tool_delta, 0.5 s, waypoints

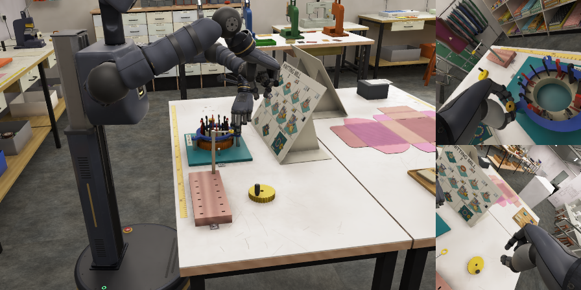R 107 310 1009, 0 100 0, 92 0 39, 4, tips 15 33 125, 16 61 125, 6 43 74, -10 40 66, -21 39 59. L 58 547 1342, 0 100 0, 28 0 96, 16, tips 15 -31 124, 24 -63 125, 6 -62 124, -10 -43 56, -22 -42 51. Base. Camera 629, -1 41 91, 100 3 0

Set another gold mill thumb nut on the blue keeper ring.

R500499500500500500501t500499500i499500500m500500500r500501499l500500499 L501499501500500511509t500505500i500495500m500495500r500500500l500500500 B500500500
